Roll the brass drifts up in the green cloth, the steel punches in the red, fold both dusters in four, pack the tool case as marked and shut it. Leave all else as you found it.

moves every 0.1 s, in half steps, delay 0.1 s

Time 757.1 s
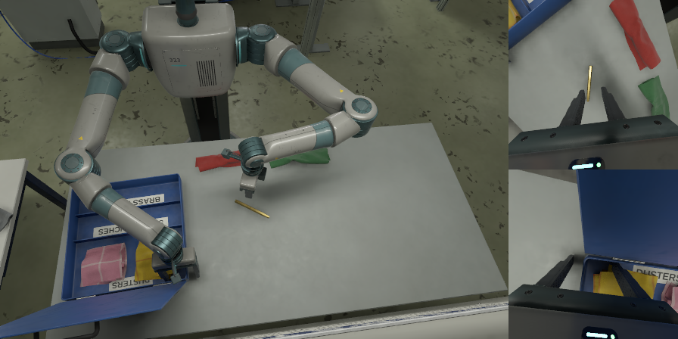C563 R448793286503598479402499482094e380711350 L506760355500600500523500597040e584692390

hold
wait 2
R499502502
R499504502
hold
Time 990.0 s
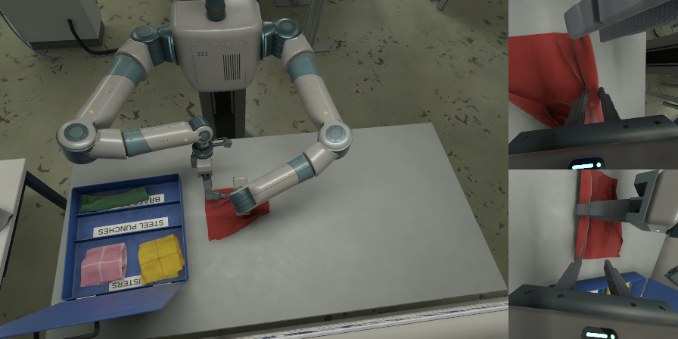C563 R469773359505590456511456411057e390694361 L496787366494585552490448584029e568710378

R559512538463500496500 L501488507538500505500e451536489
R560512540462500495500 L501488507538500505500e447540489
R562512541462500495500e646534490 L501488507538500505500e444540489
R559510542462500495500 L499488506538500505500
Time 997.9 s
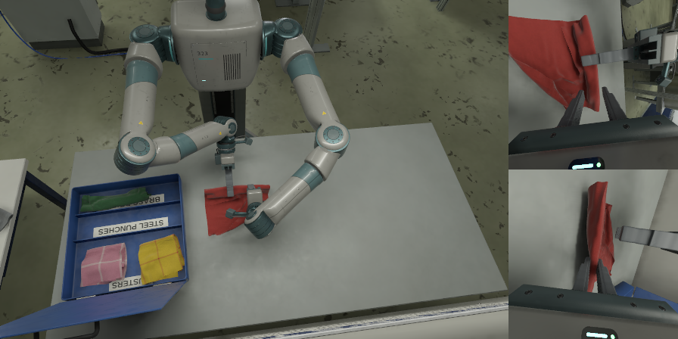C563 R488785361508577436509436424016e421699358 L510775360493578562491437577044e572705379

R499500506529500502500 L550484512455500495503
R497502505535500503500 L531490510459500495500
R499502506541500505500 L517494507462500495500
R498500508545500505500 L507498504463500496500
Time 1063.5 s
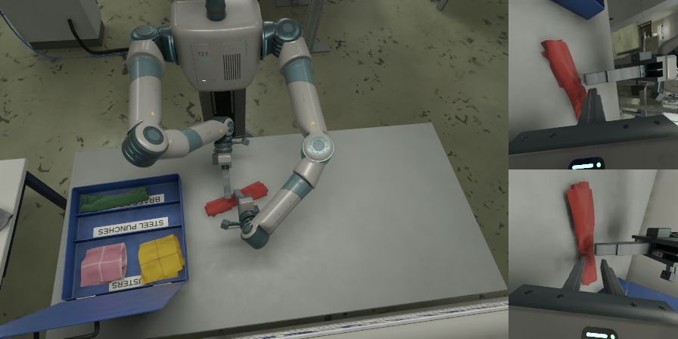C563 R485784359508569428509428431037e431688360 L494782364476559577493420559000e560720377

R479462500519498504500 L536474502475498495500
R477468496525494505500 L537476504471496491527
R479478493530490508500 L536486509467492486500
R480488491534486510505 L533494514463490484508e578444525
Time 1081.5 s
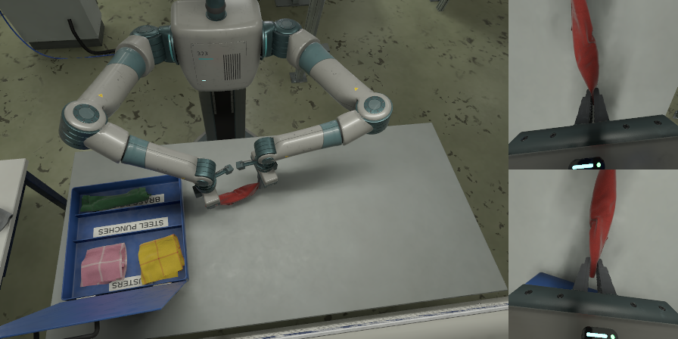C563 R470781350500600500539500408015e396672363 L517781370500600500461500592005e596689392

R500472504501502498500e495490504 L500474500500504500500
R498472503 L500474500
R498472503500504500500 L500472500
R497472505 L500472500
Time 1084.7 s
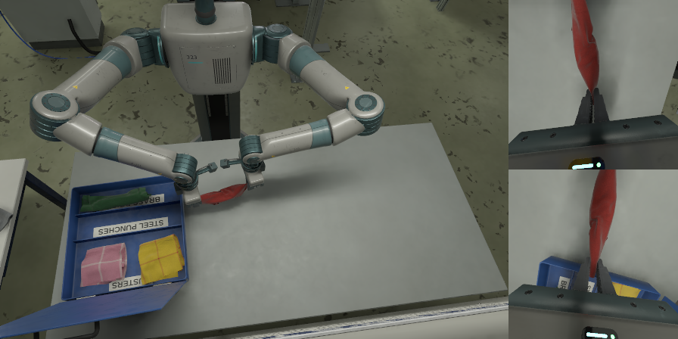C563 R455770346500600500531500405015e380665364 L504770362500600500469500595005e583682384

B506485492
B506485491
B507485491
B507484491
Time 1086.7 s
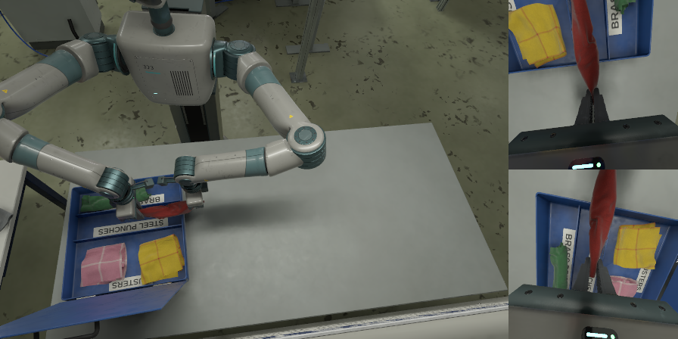C563 R409770334500600500520500402015e337665361 L459769344500600500480500598005e541682356

B504492495
B504493496
B503494497
B502495498
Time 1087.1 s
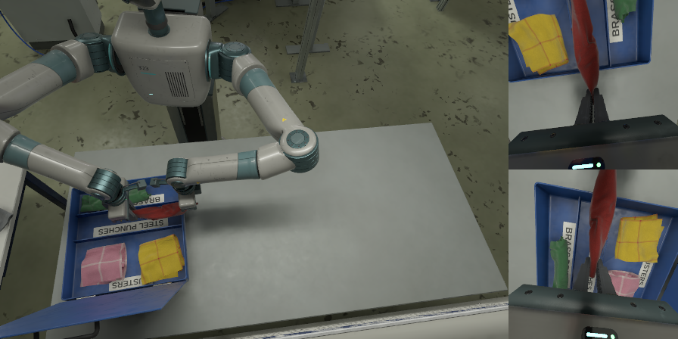C563 R404770333500600500519500402015e332665361 L454770342500600500482500598005e536682353

B501497498
B500498498
hold
hold
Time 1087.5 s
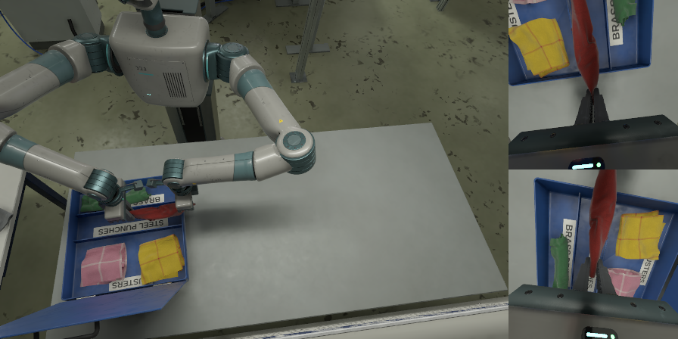C563 R402769333500600500518500402015e331665361 L453769342500600500482500598005e534682353

hold
hold
R488498500 L488498500
R479496497 L478498499
R462496495 L462498495
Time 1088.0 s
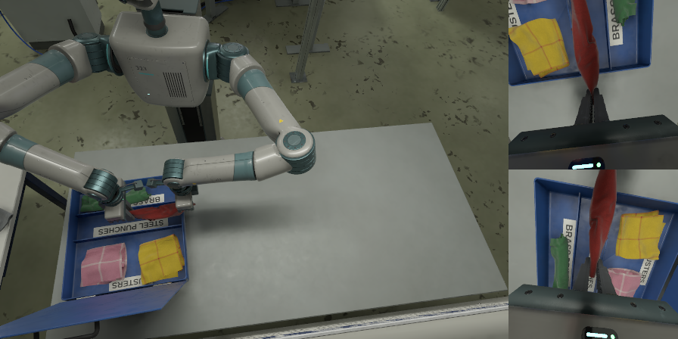C563 R402770333500600500518500402015e330665361 L452770342500600500482500598005e533682352

R450498491 L450498491
R441498487 L441498487
R438498488 L436498487
R436496487e453504522 L436496487
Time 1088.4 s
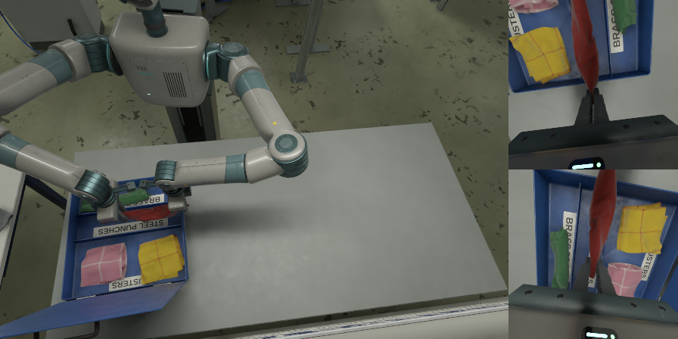C563 R395770331500600500518500402015e323667364 L445770341500600500482500598005e526682349

R438496488 L438496488
R438496488 L438496488
R439496486 L438498488
R437496485 L438498488e438502484
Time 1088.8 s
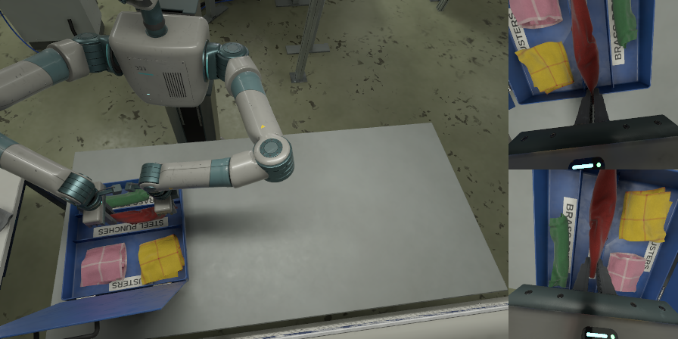C563 R385770329500600500518500402015e316667367 L436769338501600500482500598005e516683346

R439498486 L439500486e437500485
R445506488 L445506488
R455514491 L455514491
R469524494 L469524494
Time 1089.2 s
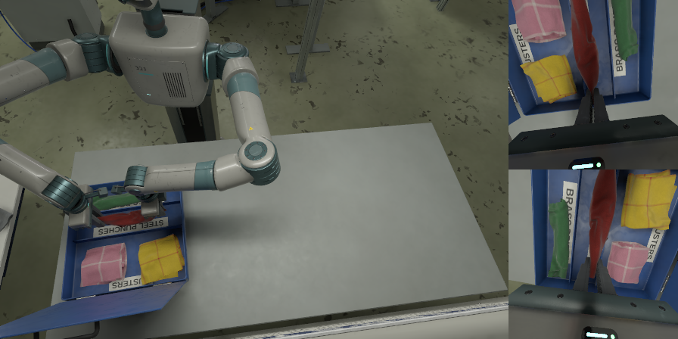C563 R376770327500600500518500402015e311669371 L426770336501600500482500598005e508683344

R481530496 L481532496
R492536498e503522490 L490536497
R496538500 L496538500
R497538501 L497538501
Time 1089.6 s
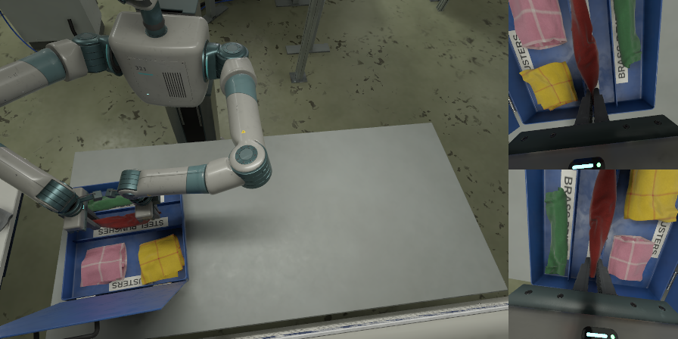C563 R372775326500600500518500402015e310672370 L423775335501600500482500598005e504687343

R498536503 L498538503
R499534506 L499536506
R497532510e494534494 L500534509
R498528512e491542495 L499530511
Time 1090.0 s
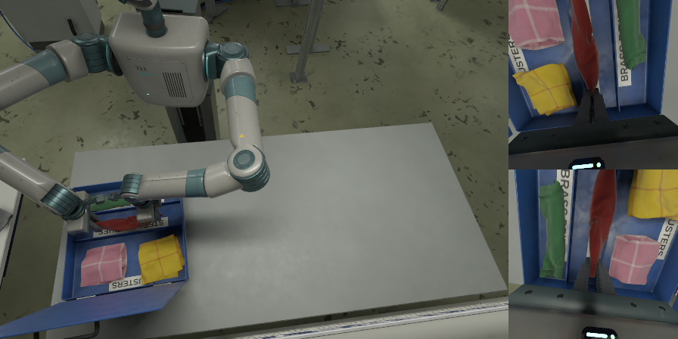C563 R372781326500600500518500402015e309675369 L422781335501600500482500598005e503691342

R498526515e484542500 L499528513
R498526515 L498526515
R497526517 L499526518
R498526515 L499526518
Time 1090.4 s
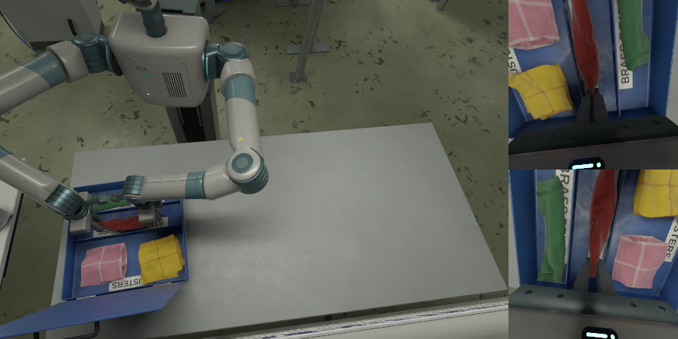C563 R371786328500600500518500402015e307681369 L422786337500600500482500598005e503693342

R499524518 L499526518
R499524518 L500526516
R498522515 L500524516
R498522512 L502522513
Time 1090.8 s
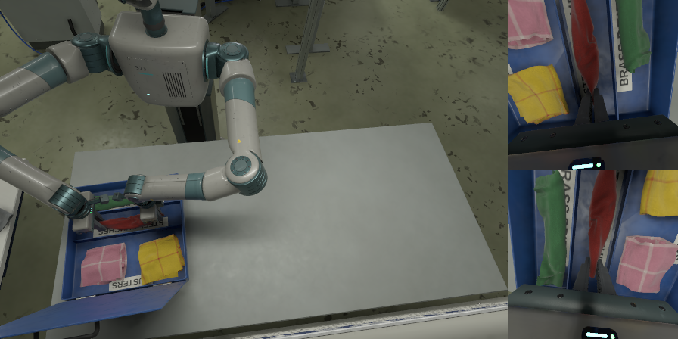C563 R371790330500600500518500402015e306683369 L422790339500600500482500598005e502696342

R498518508 L501518510
R499514506 L503512506
R497510505 L504508505
L503504504
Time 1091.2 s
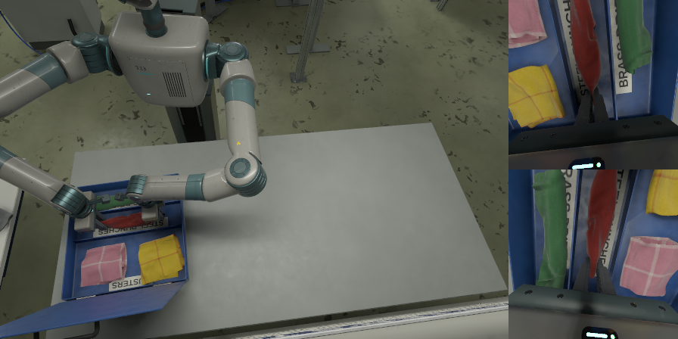C563 R371793331500600500518500402015e306685369 L422793340500600500482500598005e502698342

hold
R501500503
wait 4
L503500502
hold
hold
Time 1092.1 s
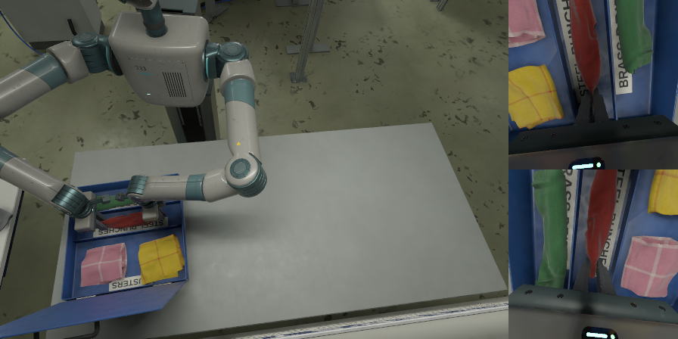C563 R370794331500600500518500402015e306685370 L422794340500600500482500598005e502698342

R501496503500500500500 L503498502
hold
hold
R502498501
R501496503
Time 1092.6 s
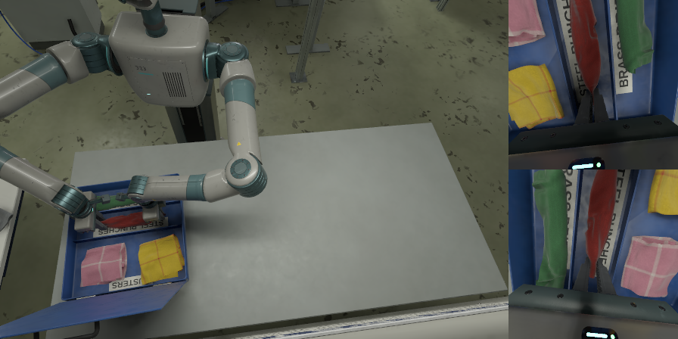C563 R370793331500600500518500402015e306685370 L422794340500600500482500598005e502698342

hold
hold
hold
hold
R502498501500500500510 L501500503500500500513
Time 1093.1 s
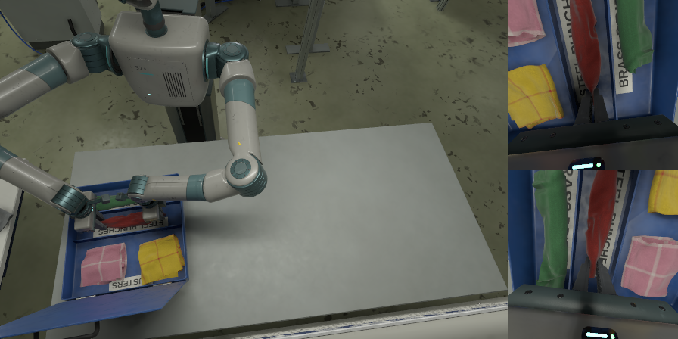C563 R370793331500600500518500402015e306685370 L422794340500600500482500598005e502698342

R502498501500500500507
hold
hold
L503498502
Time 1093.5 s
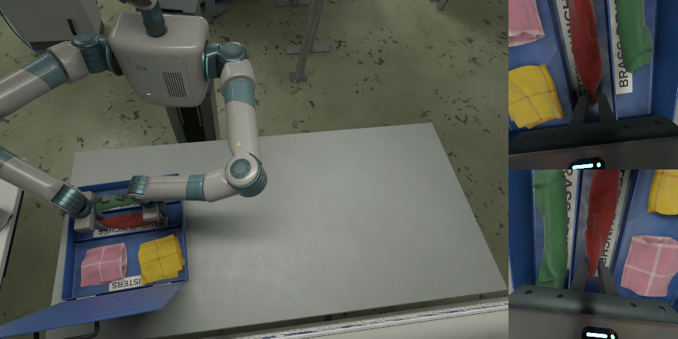C563 R370793331500600500518500402022e306685370 L422794341500600500482500598018e502699342

hold
R503498504500500500512 L503498502500500500514
hold
hold
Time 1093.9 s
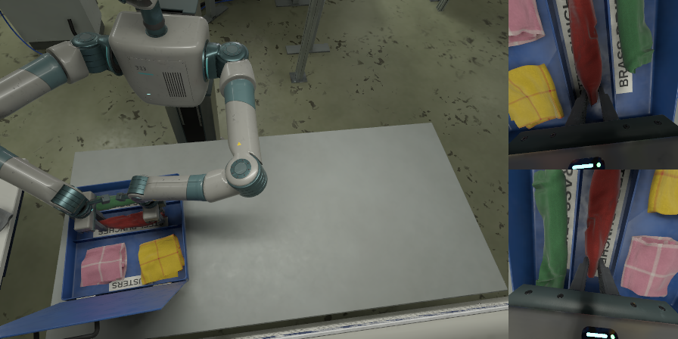C563 R370793331500600500518500402022e306685370 L422794341500600500482500598032e502699342

hold
hold
hold
R502498501500500500514 L501498503500500500516
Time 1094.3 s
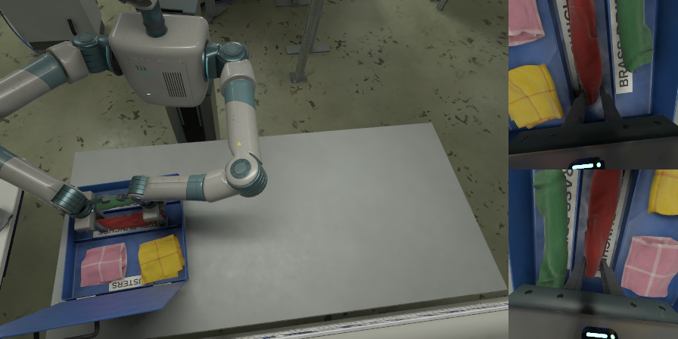C563 R370793331501600500518500402034e306685370 L422794341500600500482500598032e502699342

hold
hold
hold
R501496503 L502494501
R501490503499500502500 L502486501
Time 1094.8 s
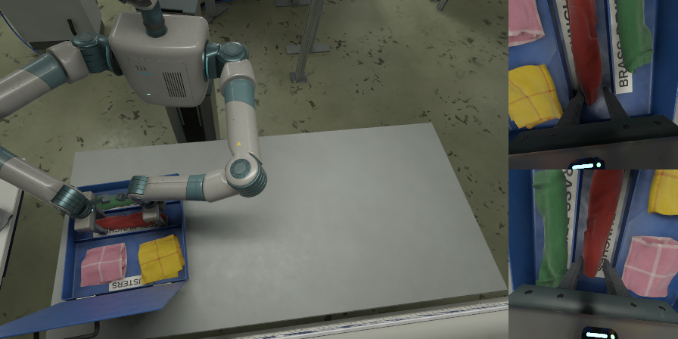C563 R370793331501600500518500402048e306685370 L422794341501600500482500598048e502699342

R499478502 L502474501
R500466500 L503462504
R502456501 L503454504
R501450503 L505450503
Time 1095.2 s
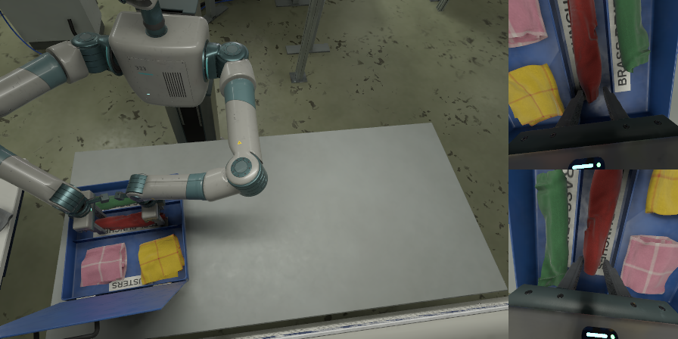C563 R370790331500600500518500402048e305683370 L422790341500600500482500598048e503696342

R499448502 L506448501
R495448502 L510450503
R488450500502500497504 L516448504499500506504
R480448498502500488500e463486534 L525448505498500515500
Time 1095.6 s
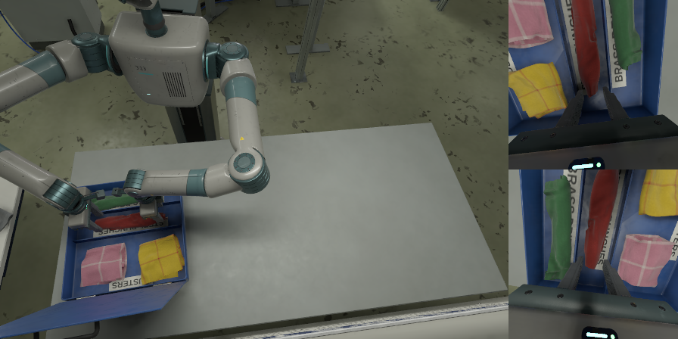C563 R369782331500600500518500402052e304680373 L423782341500600500482500598052e505691342

R468448496505500475506e442500550 L538448505497500526506
R454452493506500464500 L552452506494500536500
R443454491508500457507 L565456507492500543507e668508555
R434458491507500454500 L571460508490500547500
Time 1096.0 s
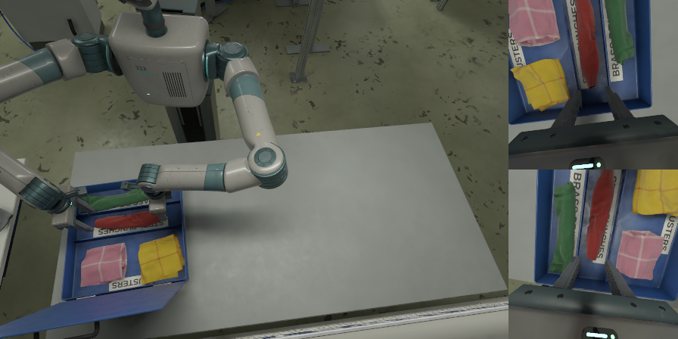C563 R363775330515599503518500402065e293680382 L430775341484599497482500598065e523690347

R430458491508500452506 L574460507492500548506
R430460491508500452500 L574458507492500548500
R429458488508500452506 L576458508492500548506
R429458488508500452500 L576458508491500550500
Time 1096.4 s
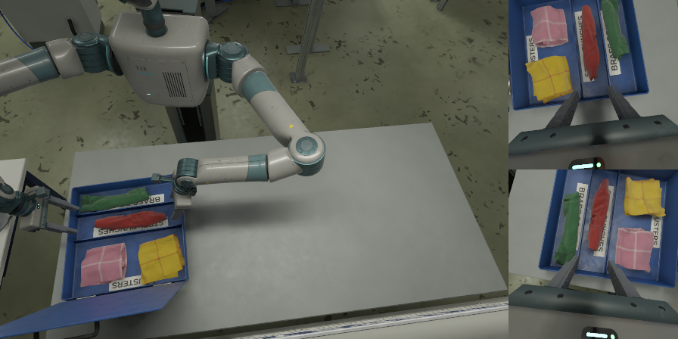C563 R352769328539592508518501402077e282688394 L441769342460591493482500598077e550695360

R435460489507500456503e472536537 L570462507491500545503
R445466492505500462500 L558468507493500537500e607530603
R461474496504500472500 L541476505494500527500
L523484504
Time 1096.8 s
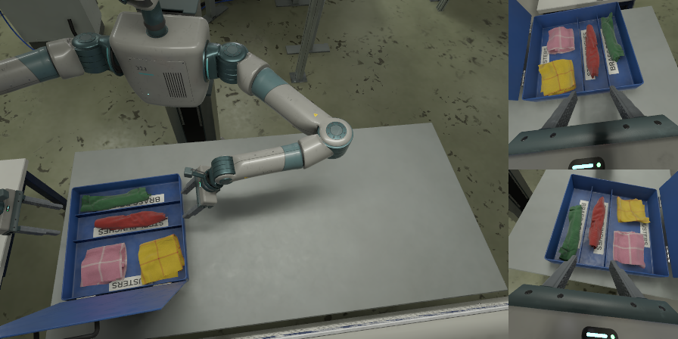C563 R343764327558581511518500402080e278693399 L450764343442581489482500598080e569700377

hold
hold
hold
hold
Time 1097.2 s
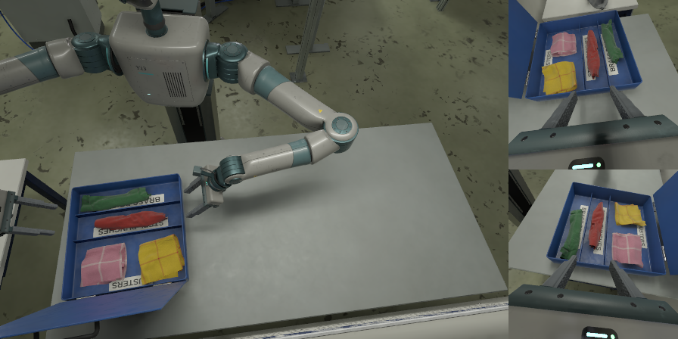C563 R342763326560579511518500402080e278693399 L451763343439579489482500598080e572700380

hold
hold
hold
R503498502
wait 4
L509490489500500504497
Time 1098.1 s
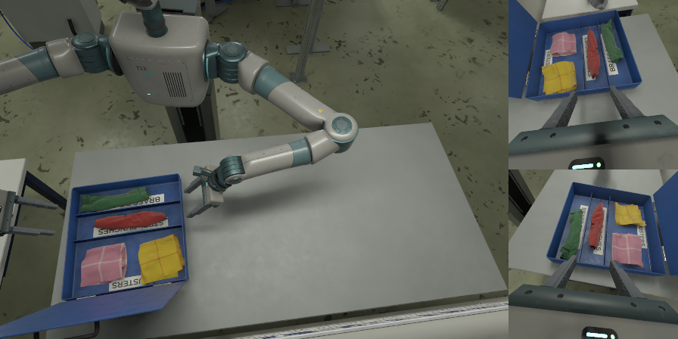C563 R342763326560579511518500402080e278693399 L451763343439579489482500598080e572700380

L516480472500500509500
L527468451499498513495
L536460435497498517490
L541454427495500520500
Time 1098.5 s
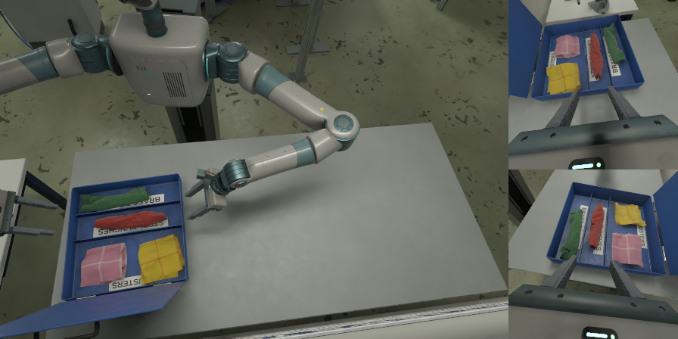C563 R342763326560579511518500402080e278693399 L454760337435576488482499598067e574701383

L544448421495500522495
L545448420495500522500
L546446418495500522494
L544448417496498523500e505514507
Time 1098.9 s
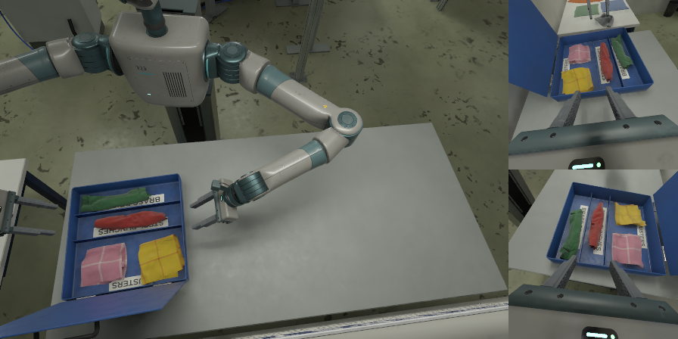C563 R342763326560579511518500402080e278693399 L461752325427568487482500598056e576703386

L544446417495498525495e501516503
L542446416495498525500e493514492
L538446416495498522500
L531448416497498521500
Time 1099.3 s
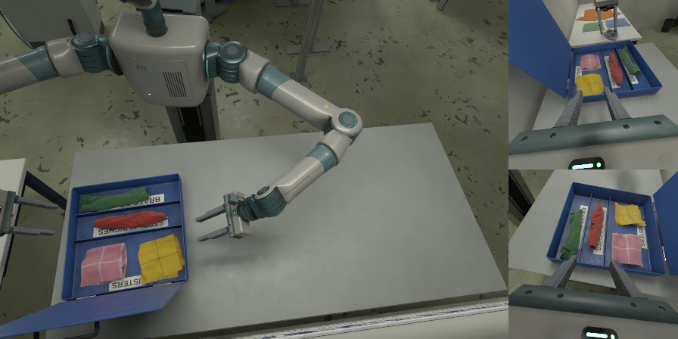C563 R342763326560579511518500402080e278693399 L467744312420558486482499598051e577705386

L521448418502494522500
L514450418506492522500
L506452419509490521497
L502452419509490521500
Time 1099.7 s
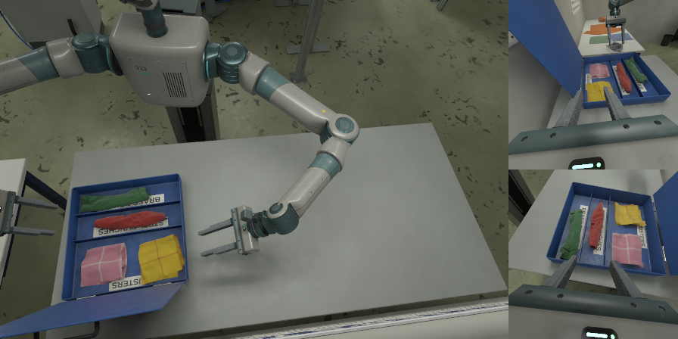C563 R342763326560579511518500402080e278693399 L470737299414549484479495598051e573707382

L496454420510490519500e456506448
L495454419510490519500e455502450
L495454419510490519500
L495454419510490519500
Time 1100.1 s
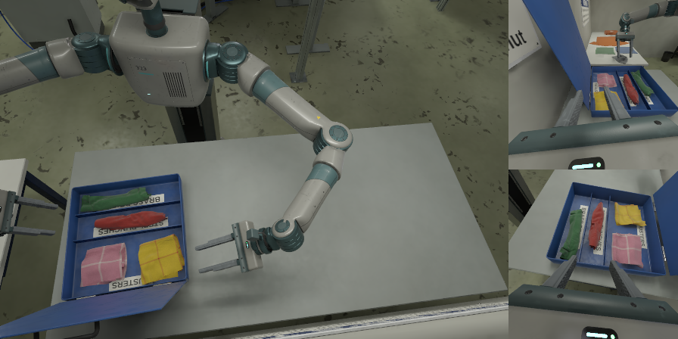C563 R342763326560579511518500402080e278693399 L469730286410541483476487596048e567708375

L495454419510488519497
L495454419512488520500e440528448
L494456421512488520500
L496462434509490517500
